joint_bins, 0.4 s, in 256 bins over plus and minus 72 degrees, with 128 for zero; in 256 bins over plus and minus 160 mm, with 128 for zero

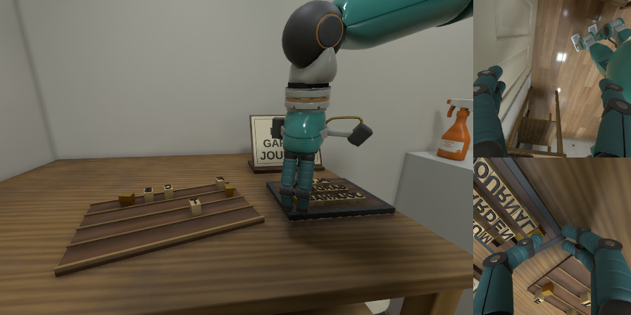R joints 34 103 -27 141 81 -76 -51, 309 -360 42, 5 -12 -99, -33 93 -13, 25, tips 0 -22 146, 12 21 146, -12 20 146. L joints -42 95 105 140 -47 109 -64, 194 339 275, 1 0 -100, -50 -87 -1, 126, tips 0 75 145, 12 -74 147, -12 -74 147. Torso joints 435. Base. Head -46 16. Camera 169 -67 199, 67 -69 -27, -72 -70 0

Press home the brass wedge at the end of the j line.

127 124 126 127 123 128 128 53 128 128 128 128 128 128 128 128 128 128 129 128 128 128 128 128 255 128 128 128 128 128 128 128 128 128 128 128 128 128 128 128
